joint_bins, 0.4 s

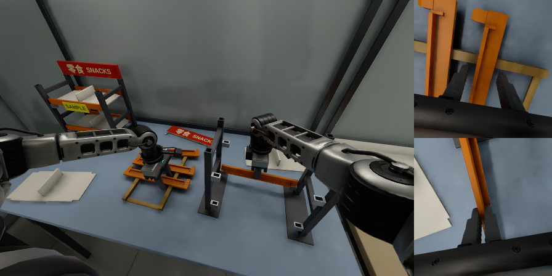R joints 76 -15 -100 27 -95 79 126, 543 27 66, 1 -10 -100, -99 -15 0, 7. L joints 43 66 -66 96 -102 66 -54, 403 334 23, 3 -17 -98, -99 -16 0, 46. Torso joints 443. Base. Head 24 39. Camera 116 35 547, 70 32 -63, 41 -91 0

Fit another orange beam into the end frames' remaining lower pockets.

128 128 128 128 128 128 128 0 128 128 128 127 128 127 127 1 128 128 128 128 128 128
